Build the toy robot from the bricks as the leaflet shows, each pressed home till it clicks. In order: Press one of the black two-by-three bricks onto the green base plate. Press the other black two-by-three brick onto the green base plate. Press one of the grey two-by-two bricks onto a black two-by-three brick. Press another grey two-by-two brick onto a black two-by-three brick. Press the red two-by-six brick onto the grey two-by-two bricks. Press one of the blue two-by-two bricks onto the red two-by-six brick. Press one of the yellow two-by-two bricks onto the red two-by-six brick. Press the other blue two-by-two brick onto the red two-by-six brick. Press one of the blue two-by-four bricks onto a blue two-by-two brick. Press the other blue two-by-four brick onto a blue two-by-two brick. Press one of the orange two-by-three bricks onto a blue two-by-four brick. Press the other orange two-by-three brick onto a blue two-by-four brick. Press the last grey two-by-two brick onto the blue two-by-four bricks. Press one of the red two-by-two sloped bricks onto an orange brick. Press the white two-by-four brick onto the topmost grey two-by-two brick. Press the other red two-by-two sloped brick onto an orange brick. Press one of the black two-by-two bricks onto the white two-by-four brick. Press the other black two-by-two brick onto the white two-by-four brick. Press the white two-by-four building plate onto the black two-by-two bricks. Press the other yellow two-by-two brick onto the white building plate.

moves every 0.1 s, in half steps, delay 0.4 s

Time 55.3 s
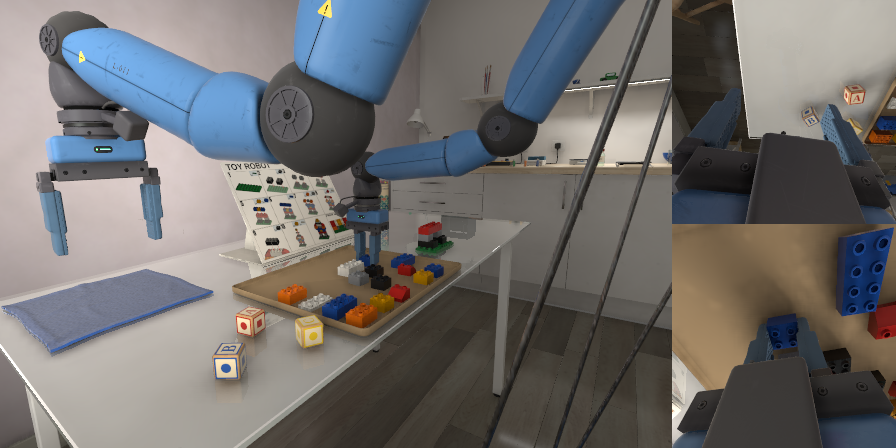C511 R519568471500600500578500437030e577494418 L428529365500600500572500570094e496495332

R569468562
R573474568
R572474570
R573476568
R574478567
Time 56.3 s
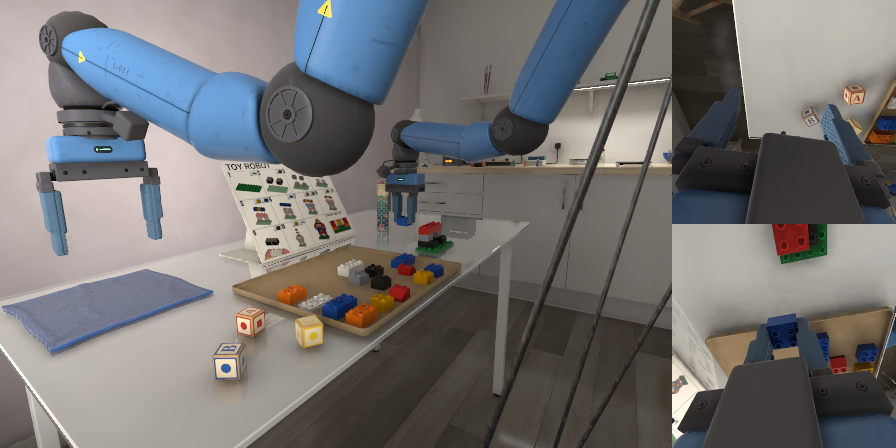C511 R549549498500600500578500438030e587493427 L428529365500600500572500570094e496495332

R566496560
R549506545
R530514529
R514512512
hold
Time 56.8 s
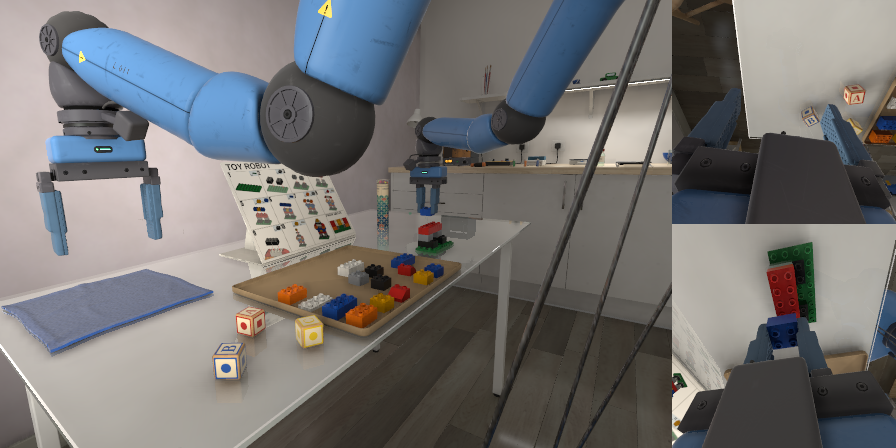C511 R571546519500600500578500437030e593486442 L428529365500600500572500570094e496495332

hold
hold
hold
hold
R500510500
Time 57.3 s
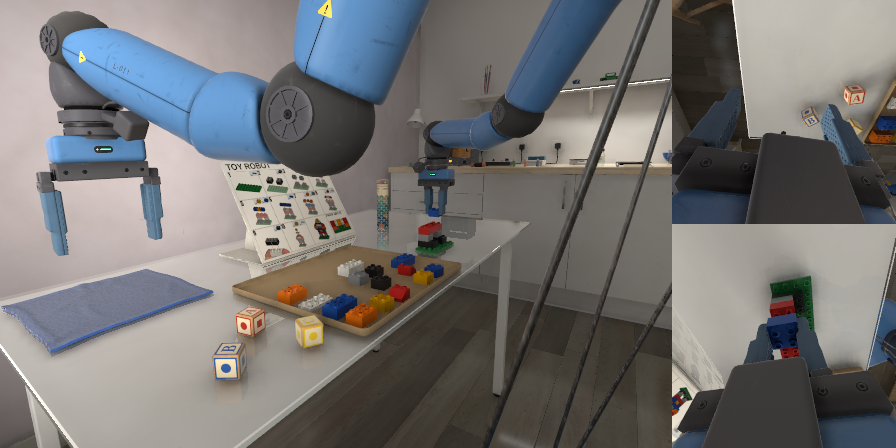C511 R575549522500600500578500437030e594485445 L428529365500600500572500570094e496495332

R500518500
R500520500
R500516500
R500514500
R500512500
R500512500
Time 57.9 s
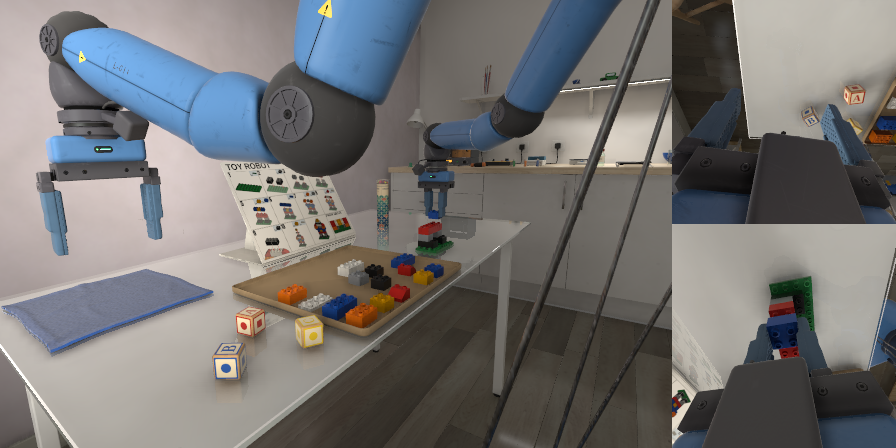C511 R575551522500600500578500437030e594484445 L428529365500600500572500570094e496495332

R500516500
R501520498
R501520498
R501512498
R501504498
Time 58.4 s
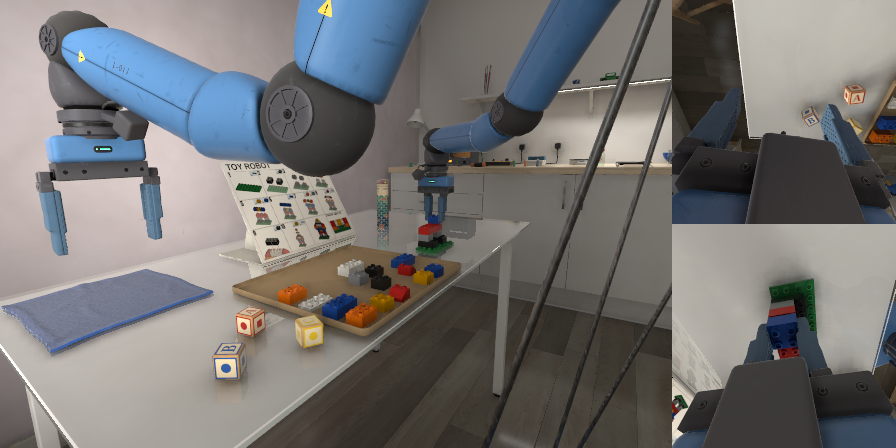C511 R575554522500600500578500437030e594484446 L428529365500600500572500570094e496495332

R501502498
hold
hold
R501502498500500500511
hold
